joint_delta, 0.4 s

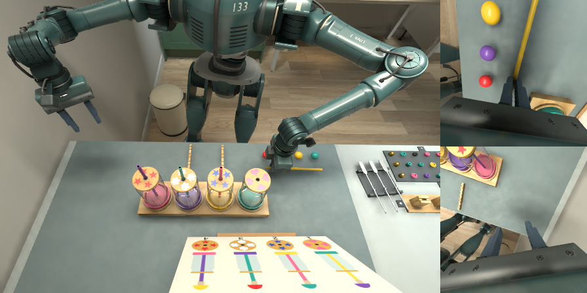R joints 77 58 -60 101 87 -99 -5, 482 -288 234, 12 13 -98, 71 -70 0, 48. L joints 93 61 -117 116 -99 67 -20, 384 266 46, 0 -2 -100, 98 22 0, 6. Torso joints 416. Base. Camera 770 156 726, -52 -11 -84, -24 97 2

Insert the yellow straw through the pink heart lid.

R501500500499501499500500 L558573565477690484330494 T499 B500500500
